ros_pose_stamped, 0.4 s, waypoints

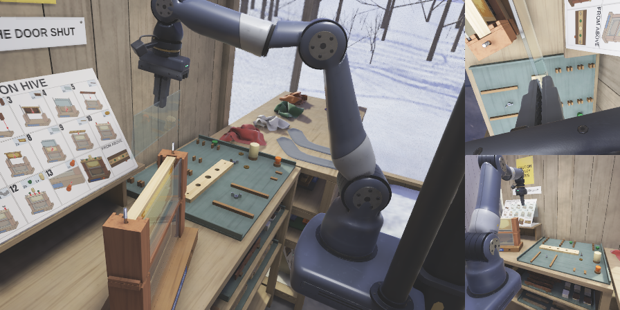R 573 146 393, 12 1 -99, 97 19 12, 3. Base. Camera 80 783 639, 36 -83 -43, -89 -44 9
pose: {position: {x: 0.5726, y: 0.1460, z: 0.3931}, orientation: {x: 0.635, y: 0.770, z: 0.043, w: 0.045}}
gripper: {position: 0.0034}
base: {forward: 0.0000, left: 0.0000, turn_left: 0.000}

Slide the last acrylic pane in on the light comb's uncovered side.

pose: {position: {x: 0.5104, y: 0.2739, z: 0.4184}, orientation: {x: 0.602, y: 0.798, z: 0.015, w: 0.017}}
gripper: {position: 0.0004}
